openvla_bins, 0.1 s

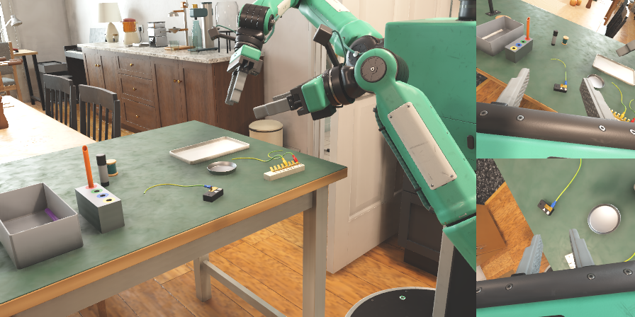R -13 -147 1080, -27 96 -8, -27 1 96, 38. L 61 -98 817, -80 18 57, 49 -35 80, 72. Camera 427, -4 -94 -33

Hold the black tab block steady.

122 138 125 128 141 123 60 122 137 142 125 129 122 167
